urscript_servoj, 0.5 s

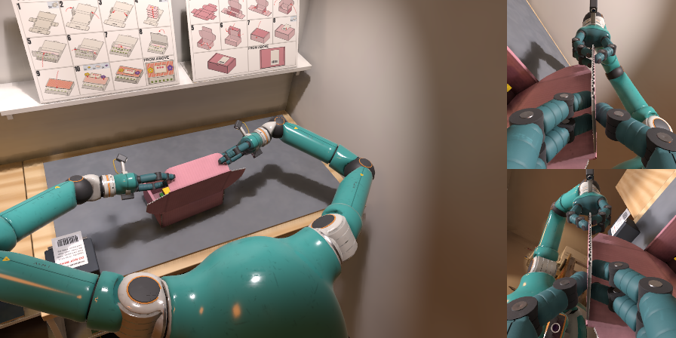R joints 77 75 -41 98 -16 68 -114, 463 -106 231, -27 96 -11, 56 6 -83, 0, tips 0 -10 145, 12 6 147, -12 4 145. L joints 112 89 -90 118 15 41 -140, 445 62 231, -5 -99 -11, -56 -7 83, 0, tips 0 10 144, 12 -6 146, -12 -4 144. Torso joints 372. Base. Camera -293 276 1024, 60 -40 -69, -44 -89 13
servoj([1.3457, 1.3056, -0.7155, 1.7123, -0.2747, 1.1786, -1.9898]) # right
rq_move(255) # right
set_thumb([0.000, -0.010, 0.145]) # right
set_index([0.012, 0.006, 0.147]) # right
set_middle([-0.012, 0.004, 0.145]) # right
servoj([1.9516, 1.5528, -1.5755, 2.0536, 0.2578, 0.7094, -2.4516]) # left
rq_move(255) # left
set_thumb([0.000, 0.010, 0.144]) # left
set_index([0.012, -0.006, 0.146]) # left
set_middle([-0.012, -0.004, 0.144]) # left
set_torso([0.372])
set_base([0.000, 0.000, 0.0000])

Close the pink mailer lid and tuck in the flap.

servoj([1.2556, 1.3539, -0.7771, 1.7822, -0.1336, 1.0296, -1.7921]) # right
set_thumb([0.000, 0.013, 0.133]) # right
set_index([0.012, -0.012, 0.137]) # right
set_middle([-0.012, -0.005, 0.141]) # right
servoj([1.8231, 1.5605, -1.5661, 2.1194, 0.5082, 0.6272, -2.3984]) # left
set_thumb([0.000, -0.011, 0.133]) # left
set_index([0.012, 0.012, 0.136]) # left
set_middle([-0.012, 0.005, 0.141]) # left
set_torso([0.373])
set_base([0.000, 0.000, -0.0002])
